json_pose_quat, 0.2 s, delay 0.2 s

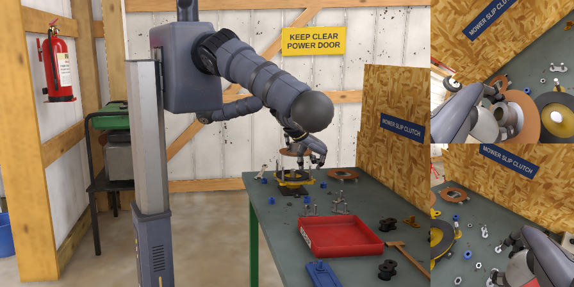R 395 -202 167, 4 26 -97, 95 -31 -4, 26, tips 15 18 125, 15 75 125, 6 43 74, -10 40 66, -21 40 59. L 515 58 164, 0 0 -100, -94 33 0, 37, tips 15 -20 124, 25 -72 126, 6 -73 125, -10 -43 56, -22 -42 51. Base. Camera -351 -1200 553, 36 90 -24, 92 -38 -3
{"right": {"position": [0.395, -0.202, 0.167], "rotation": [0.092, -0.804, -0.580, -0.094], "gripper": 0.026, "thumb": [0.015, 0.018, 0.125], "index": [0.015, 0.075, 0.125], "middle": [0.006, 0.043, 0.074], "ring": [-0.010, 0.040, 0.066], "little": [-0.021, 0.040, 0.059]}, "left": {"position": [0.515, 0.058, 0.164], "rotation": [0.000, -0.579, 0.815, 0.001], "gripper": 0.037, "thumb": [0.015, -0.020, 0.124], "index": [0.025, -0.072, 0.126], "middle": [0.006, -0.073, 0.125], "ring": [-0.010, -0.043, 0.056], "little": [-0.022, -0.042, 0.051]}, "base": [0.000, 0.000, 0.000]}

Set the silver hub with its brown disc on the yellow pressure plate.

{"right": {"position": [0.394, -0.202, 0.167]}, "left": {"position": [0.557, 0.109, 0.138], "rotation": [0.005, -0.579, 0.815, 0.002], "gripper": 0.022, "thumb": [0.017, -0.051, 0.115], "index": [0.022, -0.056, 0.121], "middle": [0.006, -0.058, 0.120], "little": [-0.021, -0.042, 0.051]}}
